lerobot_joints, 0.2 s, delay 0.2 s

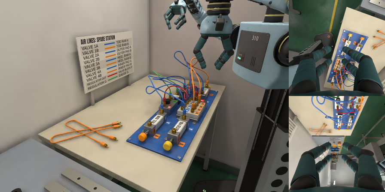R joints 123 79 -80 114 -53 86 77, 391 -227 464, 32 56 -77, -87 50 0, 26, tips 19 -21 131, 19 21 131, -19 21 131, -19 -21 131. L joints 120 59 -86 121 -60 107 51, 341 203 366, 0 0 -100, 96 -28 0, 26, tips 18 21 131, 19 -21 131, -19 -21 131, -19 21 131. Torso joints 772. Base. Camera 549 733 495, -1 -92 -40, -100 1 -2
{"right_j1.pos": 123.1, "right_j2.pos": 79.5, "right_j3.pos": -80.3, "right_j4.pos": 114.1, "right_j5.pos": -53.0, "right_j6.pos": 86.2, "right_j7.pos": 76.5, "right_grip.pos": 23, "right_thumb_x.pos": 18.7, "right_thumb_y.pos": -20.9, "right_thumb_z.pos": 130.7, "right_index_x.pos": 18.6, "right_index_y.pos": 21.4, "right_index_z.pos": 130.7, "right_middle_x.pos": -18.6, "right_middle_y.pos": 20.8, "right_middle_z.pos": 130.7, "right_ring_x.pos": -18.6, "right_ring_y.pos": -21.0, "right_ring_z.pos": 130.5, "left_j1.pos": 120.1, "left_j2.pos": 58.9, "left_j3.pos": -85.8, "left_j4.pos": 121.3, "left_j5.pos": -60.2, "left_j6.pos": 106.7, "left_j7.pos": 51.4, "left_grip.pos": 23, "left_thumb_x.pos": 18.3, "left_thumb_y.pos": 20.8, "left_thumb_z.pos": 130.7, "left_index_x.pos": 18.6, "left_index_y.pos": -21.0, "left_index_z.pos": 131.0, "left_middle_x.pos": -18.6, "left_middle_y.pos": -20.6, "left_middle_z.pos": 131.1, "left_ring_x.pos": -18.6, "left_ring_y.pos": 20.9, "left_ring_z.pos": 131.3, "t1.pos": 772.4, "forward.pos": 0.0, "left.pos": 0.0, "turn_left.pos": 0.0}

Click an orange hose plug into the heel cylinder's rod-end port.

{"right_j1.pos": 123.2, "right_j2.pos": 79.6, "right_j3.pos": -80.3, "right_j4.pos": 114.1, "right_j5.pos": -52.9, "right_j6.pos": 86.3, "right_j7.pos": 76.5, "right_grip.pos": 24, "right_thumb_x.pos": 18.7, "right_thumb_y.pos": -20.9, "right_thumb_z.pos": 130.8, "right_index_x.pos": 18.6, "right_index_y.pos": 21.2, "right_index_z.pos": 130.6, "right_middle_x.pos": -18.6, "right_middle_y.pos": 20.0, "right_middle_z.pos": 130.5, "right_ring_x.pos": -18.6, "right_ring_y.pos": -21.1, "right_ring_z.pos": 130.5, "left_j1.pos": 120.2, "left_j2.pos": 58.9, "left_j3.pos": -85.7, "left_j4.pos": 121.4, "left_j5.pos": -60.0, "left_j6.pos": 106.7, "left_j7.pos": 51.6, "left_grip.pos": 23, "left_thumb_x.pos": 18.3, "left_thumb_y.pos": 20.7, "left_thumb_z.pos": 130.7, "left_index_x.pos": 18.6, "left_index_y.pos": -21.8, "left_index_z.pos": 131.0, "left_middle_x.pos": -18.6, "left_middle_y.pos": -20.4, "left_middle_z.pos": 131.1, "left_ring_x.pos": -18.6, "left_ring_y.pos": 21.1, "left_ring_z.pos": 131.3, "t1.pos": 772.3, "forward.pos": 84.0, "left.pos": -30.0, "turn_left.pos": -8.7}
